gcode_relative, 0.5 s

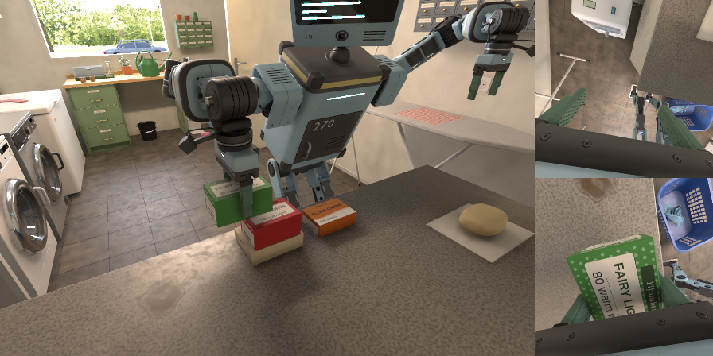R 457 -546 1062, 0 -2 -100, -100 1 0, 79. L 421 344 1169, 0 0 -100, 0 -100 0, 110. Camera 915 -711 1376, -78 40 -48, 47 88 -2

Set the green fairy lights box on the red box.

T1 G91 G1 X-3.2 Y70.3 Z-24.5 A0.5 B-0.2 C0.5 S76.0
T2 G91 G1 X0.0 Y0.1 Z0.0
